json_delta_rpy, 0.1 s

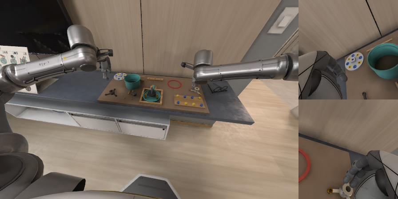R 702 -201 79, -2 -2 -100, 87 -50 0, 37, tips 14 25 133, 25 78 135, 7 79 134, -11 44 70. L 595 319 169, 0 0 -100, -97 -25 0, 36, tips 13 -14 126, 16 -87 128, 7 -47 80, -11 -43 71. Base. Head 9 45. Camera 135 13 480, 69 11 -71, 15 -99 0

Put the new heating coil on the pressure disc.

{"right": {"position": {"x": 3.8, "y": -8.6, "z": -3.7}, "grip": 0.40, "thumb": {"thumb_x": -0.3, "thumb_y": -7.2, "thumb_z": 1.5}, "index": {"index_x": 0.0, "index_y": 4.7, "index_z": 1.5}, "middle": {"middle_x": 0.2, "middle_y": 4.4, "middle_z": 1.5}, "ring": {"ring_x": 0.0, "ring_y": -0.3, "ring_z": 1.4}}, "left": {"position": {"x": -0.1, "y": -0.3, "z": 0.2}}}
